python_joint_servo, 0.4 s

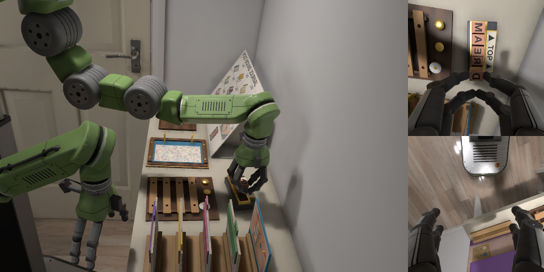R joints -19 -46 92 72 106 164 35, 377 -96 101, 0 0 -100, 0 100 0, 126, tips 18 -74 147, 18 74 147, -18 74 147, -18 -74 147. L joints 3 31 48 23 134 128 -19, 646 228 85, 0 0 -100, 87 50 0, 21, tips 18 18 146, 18 -18 146, -18 -6 142, -18 7 142. Torso joints 682. Base. Camera 715 -569 743, -21 82 -54, 95 30 8
right.servo_j([-0.335, -0.805, 1.608, 1.257, 1.848, 2.857, 0.613])
right.gripper.move(0.126)
right.move_thumb(0.018, -0.074, 0.147)
right.move_index(0.018, 0.074, 0.147)
right.move_middle(-0.018, 0.074, 0.147)
right.move_ring(-0.018, -0.074, 0.147)
left.servo_j([0.053, 0.545, 0.835, 0.404, 2.339, 2.236, -0.329])
left.gripper.move(0.021)
left.move_thumb(0.018, 0.018, 0.146)
left.move_index(0.018, -0.018, 0.146)
left.move_middle(-0.018, -0.006, 0.142)
left.move_ring(-0.018, 0.007, 0.142)
torso.move(0.682)
base.move(0.000, 0.000, 0.000)

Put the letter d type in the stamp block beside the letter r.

right.servo_j([-0.334, -0.804, 1.609, 1.255, 1.849, 2.858, 0.612])
left.servo_j([0.055, 0.552, 0.814, 0.409, 2.357, 2.214, -0.323])
left.gripper.move(0.006)
left.move_thumb(0.018, 0.007, 0.142)
left.move_index(0.018, -0.001, 0.140)
left.move_middle(-0.018, -0.003, 0.140)
left.move_ring(-0.018, 0.003, 0.140)
